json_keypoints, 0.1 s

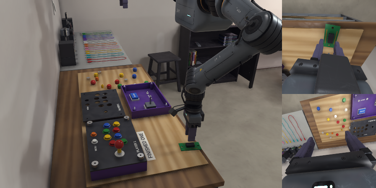R 305 -421 490, 0 0 -100, 0 100 0, 94. L 184 377 67, 0 0 -100, 16 99 0, 34. Base. Camera 597 1168 720, -22 -86 -46, -97 25 0
{"right": {"points": [305.1, -420.8, 610.4, 305.2, -477.6, 490.3, 305.2, -363.6, 490.5]}, "left": {"points": [184.6, 377.3, 186.5, 188.8, 403.9, 66.5, 180.0, 350.4, 66.5]}, "base": [0.0, 0.0, 0.000]}

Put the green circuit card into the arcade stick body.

{"right": {"points": [305.3, -420.8, 610.4, 305.3, -477.7, 490.4, 305.3, -363.7, 490.4]}, "left": {"points": [182.9, 382.9, 185.5, 186.7, 409.6, 65.5, 178.7, 355.9, 65.5]}, "base": [0.0, 0.1, 0.000]}
